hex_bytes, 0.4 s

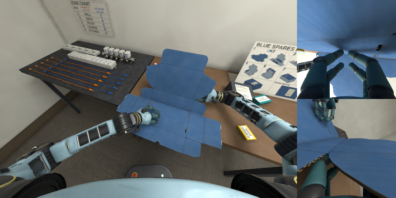R 248 438 398, -97 4 25, 7 -91 40, 11, tips 18 -13 132, 19 14 131, -19 14 131, -19 -14 131. L 40 496 289, 67 54 52, -67 14 73, 9, tips 16 11 130, 19 -14 131, -19 -14 131, -19 14 131. Base. Head 0 52. Camera 1345, 0 78 62, 100 0 0

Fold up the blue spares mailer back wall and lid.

95C7E98108D988D4A5E5F80D7F37F38008008008008008008008008007FF7FB7FE800800800CF78148157FA800800800800800800800800800800800800800800
